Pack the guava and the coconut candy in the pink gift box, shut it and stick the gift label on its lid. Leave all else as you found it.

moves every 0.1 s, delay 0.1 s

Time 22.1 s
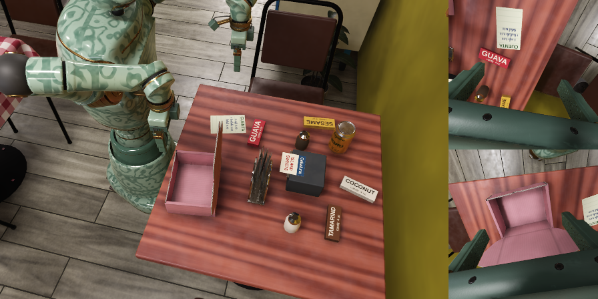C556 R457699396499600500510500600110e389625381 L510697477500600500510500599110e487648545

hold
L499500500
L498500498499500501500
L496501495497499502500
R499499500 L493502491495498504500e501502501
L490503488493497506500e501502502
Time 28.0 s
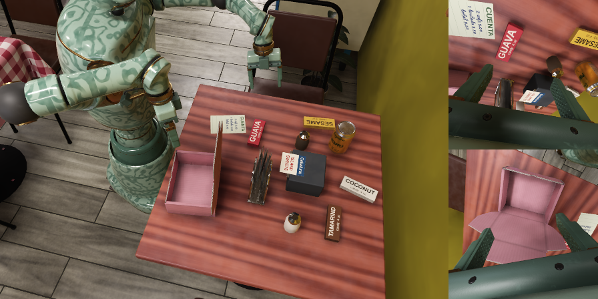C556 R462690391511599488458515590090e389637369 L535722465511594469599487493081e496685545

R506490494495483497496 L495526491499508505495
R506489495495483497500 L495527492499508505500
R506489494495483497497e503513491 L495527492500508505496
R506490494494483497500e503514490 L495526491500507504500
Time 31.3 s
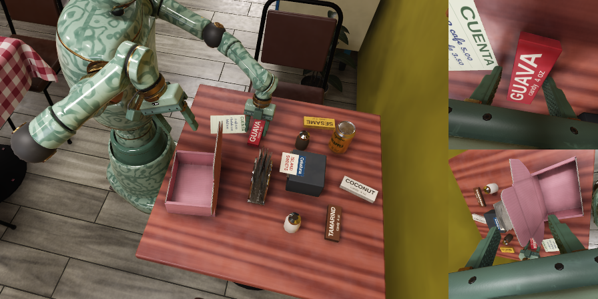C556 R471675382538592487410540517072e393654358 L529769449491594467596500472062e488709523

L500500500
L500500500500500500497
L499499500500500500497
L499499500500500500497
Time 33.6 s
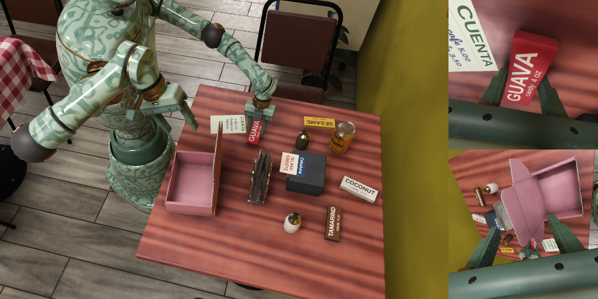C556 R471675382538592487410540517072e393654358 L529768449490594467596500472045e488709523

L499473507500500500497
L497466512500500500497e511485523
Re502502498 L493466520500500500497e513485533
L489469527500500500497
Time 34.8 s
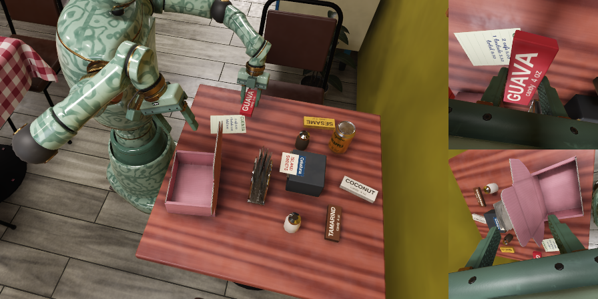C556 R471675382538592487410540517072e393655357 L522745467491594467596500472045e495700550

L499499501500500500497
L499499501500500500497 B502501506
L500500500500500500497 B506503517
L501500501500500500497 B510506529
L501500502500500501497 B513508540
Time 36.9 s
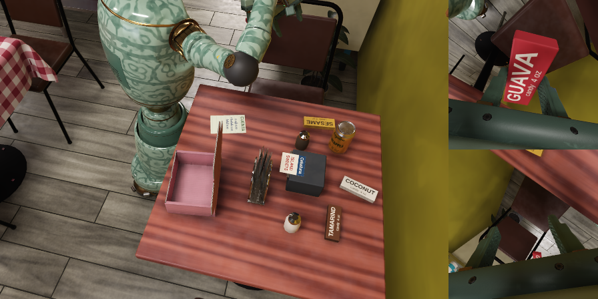C556 R552675490537592516421540453072e511655419 L534745587515594469590501543045e458700630

L499499499501500500497
L499499499501500500497
L499499500500500500497
L500499501500500500497
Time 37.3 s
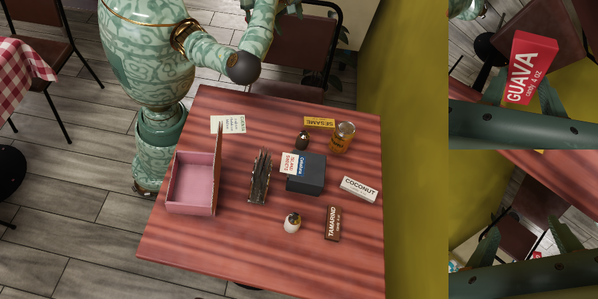C556 R552675490537592516422540453072e511655419 L533745587515594470590500544045e458700630

L500499500500500499497
L499499499500500499497
hold
hold
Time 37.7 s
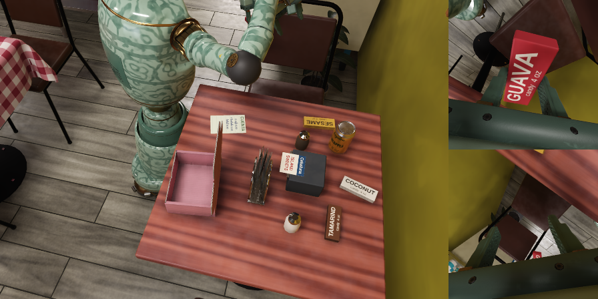C556 R552675490537592516422540453072e511655419 L533745587515594469590499544045e457700630

hold
L500500500500500500497
L500499500500500500497
L499499500500500500497
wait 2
L500499500500500500497
L500499500500500500497
L500499500500500500497
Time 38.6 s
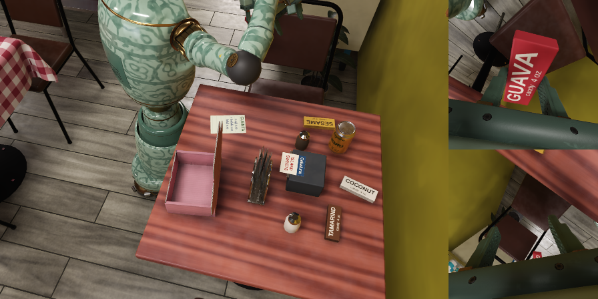C556 R552675490537592516422540453072e511655419 L533745587515594469590500544045e457700630

hold
L499499500500500500497
R500499500
R505496499501499498500
R514492498502497496500
R525487495503495494500e505508499 L500499500500500500497
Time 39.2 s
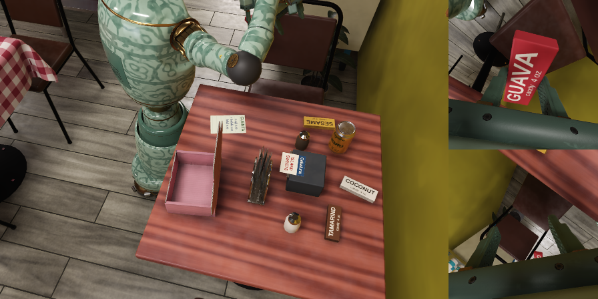C556 R555673490539590518424543452072e512656419 L533745588515594469590500544045e457700630

R536483491504494491500e506511499 L500499500500500500497
R545479485504494487500e509515500 L500500499500500500497
R554479477502495485500e511519500
R562480466500495484500e512522500
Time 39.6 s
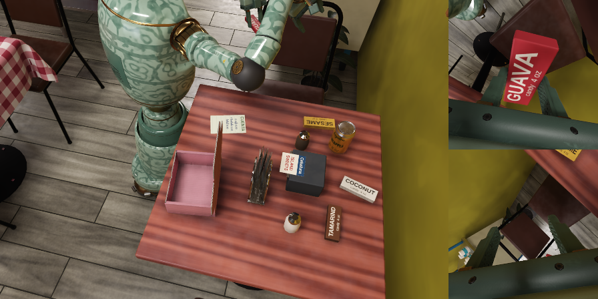C556 R574665484551582526436557448072e516662419 L533745587515594469590500544045e458700630

R566486454498497483500e513525501
R568495441495499484500e514529502 L499499500
R566507429490501486500
R561522420486503489500
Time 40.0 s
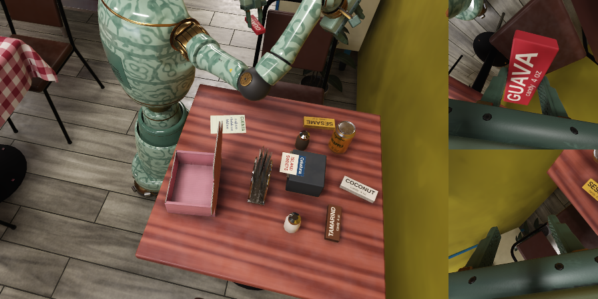C556 R603663461566571523451564441072e521673420 L533745587515594469590500544045e457700630

R553537414483504493500
R542551411481504498500 L500499500500500500497
R530563414479503503500 L500499500500500500497
R517572419478501508500e507529506 L499499500500500500497
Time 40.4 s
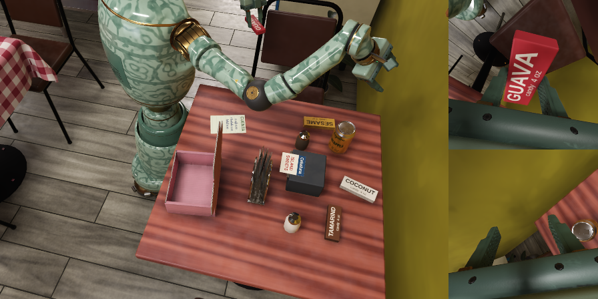C556 R622684425569572503452549428072e525687422 L533745587515594469590500544045e458700630

R505575428479500512500 L499499500
R495574437480499514500
R489569448483498514500e503523506
R485560460486497514500e502520506
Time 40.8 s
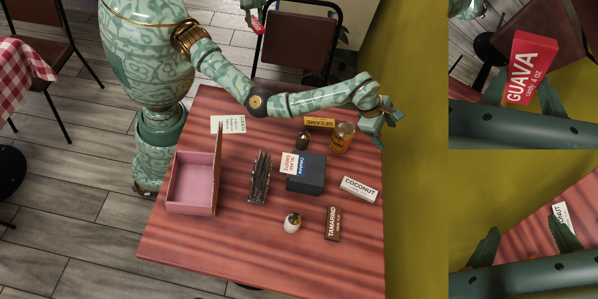C556 R621715398555582483448518417072e526696424 L533745587515594469590500544045e457700630

R485548471489497513500e502515506
R487534480492497509500
R492520489496498505500
R496507495498500502500
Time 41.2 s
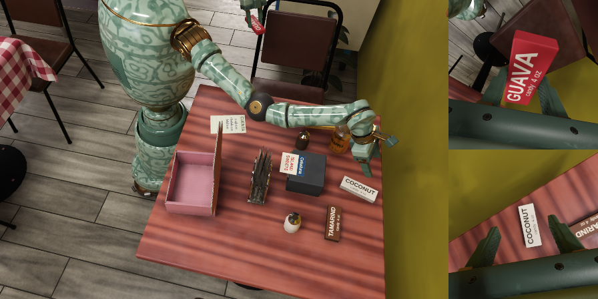C556 R617731388544586476451501413072e526701425 L533745587515594469590500544045e458700630

hold
hold
hold
R499508501
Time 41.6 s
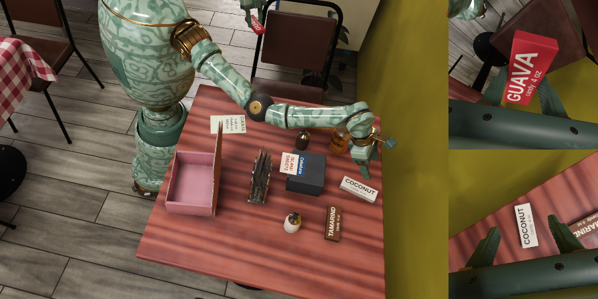C556 R616731388544586475450500413072e526701425 L533745587515594469590500544045e458700630

R499519502
R498532503
R498539504
R498543504500499501500
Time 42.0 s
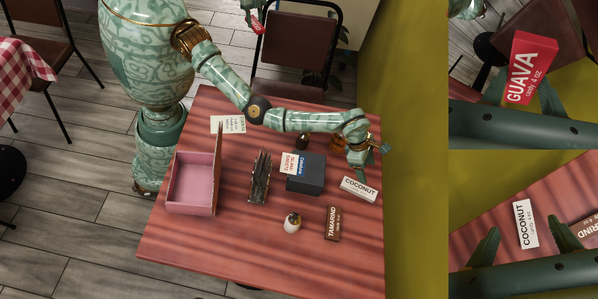C556 R616744389543587475450500413072e524709426 L533745587515594469590500544045e458700630

R498540503
R498532503500500500500
R499521502 L499499500500500500497
R499509501 L499499500500500500497
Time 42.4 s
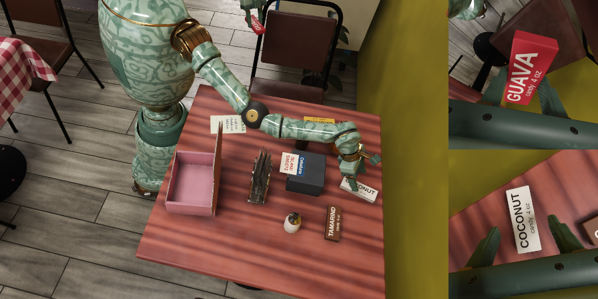C556 R615758391543587475451500413072e523714428 L533745587515594469590500544045e458700630

R499502500
L500499500500500500497
hold
L500499500500500500497
hold
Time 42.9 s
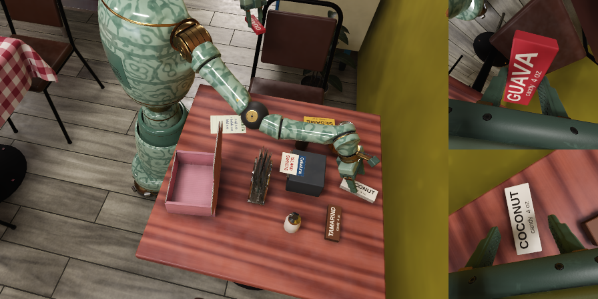C556 R615758391543587475451500413072e523714428 L534745587515594469590500544045e458700630

hold
R499506501500500500497
R500513501 L499500500
R502518499500500500497
R505519497500500500497 L499499500500500500497
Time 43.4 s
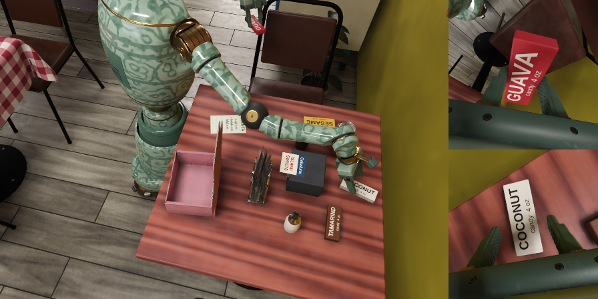C556 R616763391543587475451500413068e524715429 L533745587515594469590500544045e458700630

R505516497500500500497 L499499500500500500497
R505512497500500500496
hold
hold
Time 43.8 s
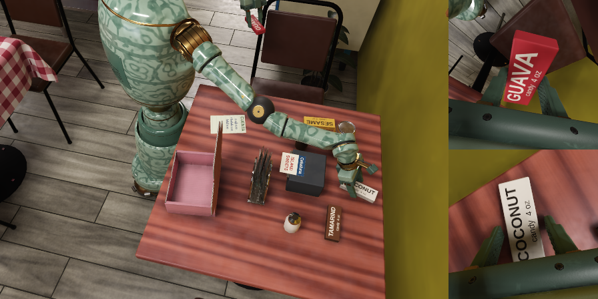C556 R618769390543587476451500413062e529713433 L533745587515594470590500544045e458700630

hold
R499499500500500500497
R499500500500500500497 L500499500500500500497
R500500500500500500497 L500499500500500500497
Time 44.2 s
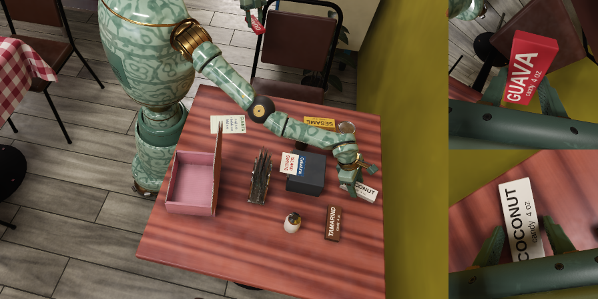C556 R618769390543587476451500413059e529713433 L533745587515594469590500544045e458700630

L500499500500500499497
R499499500500500500497
R499499500 L499499500500500500500
R499499500500500499497
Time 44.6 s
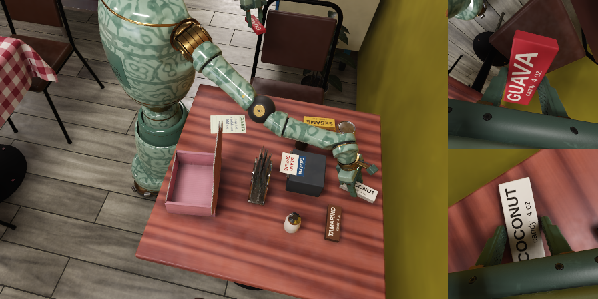C556 R618769390543587476451500413053e529713433 L533745588515594470590500544045e457700630

hold
R500500500500500500497
hold
R500499500500500500497
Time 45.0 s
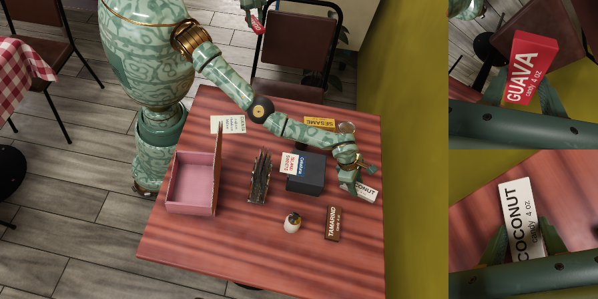C556 R618769390543587476451500413047e529713433 L533745587515594470590500544045e458700630

R499499499
R499499499500500500497 L499499500500500500497
L499499500500500500497
R500499500500500500497
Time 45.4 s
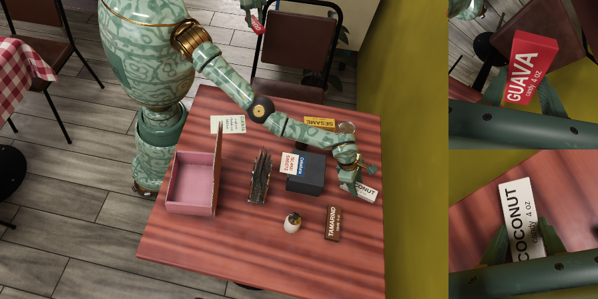C556 R618769390543587476451500413045e529713433 L533745587515594470590500544045e458700630

R499499500500500500497
R499499500500500500497 L500500500500500500497
R499499500500500500497 L500499500500500500497
R500499500500500500497 L499499500
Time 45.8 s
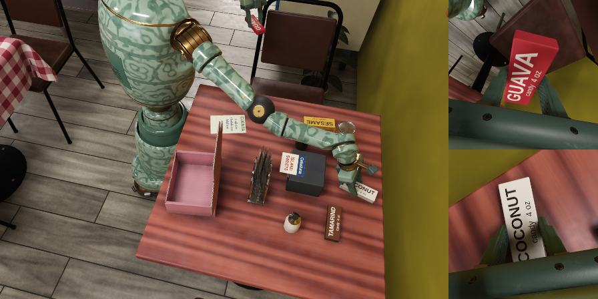C556 R618769390543587476451500413045e529713433 L534745587515594470590500544045e458700630

R500499500500500500497 L499499500
hold
R499497500500500500497
R499489500500500500497
